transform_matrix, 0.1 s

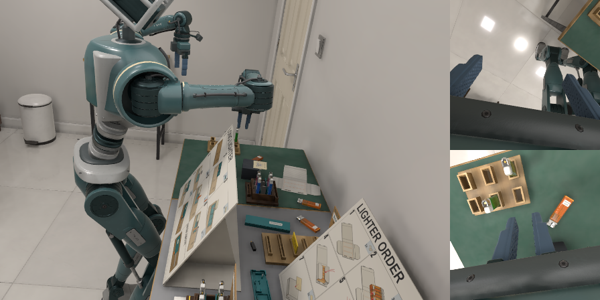R 480 49 141, 5 16 -99, 93 -36 -1, 20. L 298 366 281, 0 0 -100, 0 -100 0, 110. Base. Camera -126 -1148 708, 37 81 -46, 93 -36 11
right matrix: 0.358 0.932 0.053 0.480 0.918 -0.362 0.164 0.049 0.172 -0.010 -0.985 0.141; gripper: 0.020
left matrix: 1.000 0.001 0.000 0.298 0.001 -1.000 0.000 0.366 0.000 0.000 -1.000 0.281; gripper: 0.110
base: 0.000 0.000 0.000

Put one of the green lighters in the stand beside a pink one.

right matrix: 0.357 0.932 0.057 0.489 0.917 -0.362 0.168 0.095 0.177 -0.008 -0.984 0.140
left matrix: 1.000 0.001 -0.001 0.298 0.001 -1.000 -0.001 0.366 -0.001 0.001 -1.000 0.281
